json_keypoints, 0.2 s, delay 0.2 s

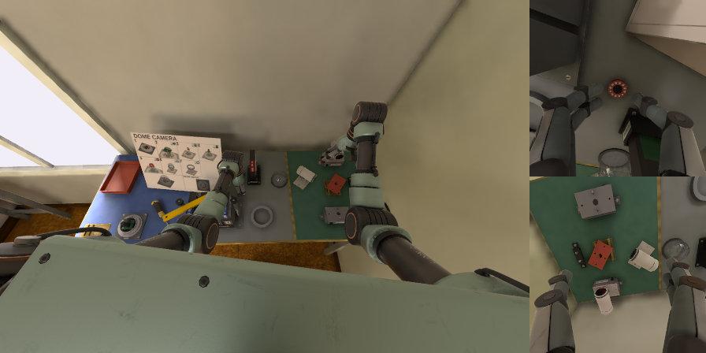R 573 -240 261, 0 0 -100, 0 100 0, 126, tips 0 -75 146, 12 74 147, -12 74 147. L 521 183 43, 0 0 -100, 92 40 0, 41, tips 0 29 146, 12 -28 146, -12 -29 147. Base. Camera 123 8 839, 51 6 -86, 12 -99 0
{"right": {"points": [573.3, -239.8, 381.0, 573.0, -312.8, 261.0, 573.0, -166.7, 261.0], "thumb": [0.0, -74.9, 145.6], "index": [11.5, 73.6, 146.7], "middle": [-11.5, 73.6, 146.7]}, "left": {"points": [521.4, 183.2, 162.8, 549.4, 195.5, 42.8, 493.6, 171.0, 42.8], "thumb": [0.0, 29.5, 145.6], "index": [11.5, -28.5, 146.4], "middle": [-11.5, -28.8, 146.9]}, "base": [0.0, 0.0, 0.000]}

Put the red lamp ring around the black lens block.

{"right": {"points": [573.2, -239.5, 381.1, 573.0, -312.5, 261.1, 573.0, -166.4, 261.0]}, "left": {"points": [521.5, 184.2, 158.6, 549.4, 196.5, 38.6, 493.6, 171.9, 38.6], "thumb": [0.0, 29.5, 145.5], "index": [11.5, -28.9, 146.5], "middle": [-11.5, -28.7, 147.0]}, "base": [0.0, 0.1, 0.000]}
